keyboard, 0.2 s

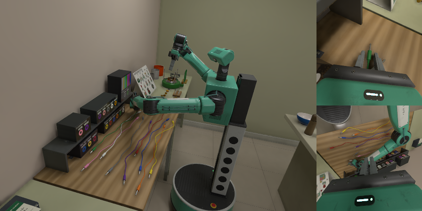R 115 332 1360, -23 93 -29, -24 -35 -91, 5. L -128 763 1561, -3 70 71, 100 0 4, 28. Base. Camera 785, 3 42 91, 100 -8 0

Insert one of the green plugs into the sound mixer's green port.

R> z2 L> f4
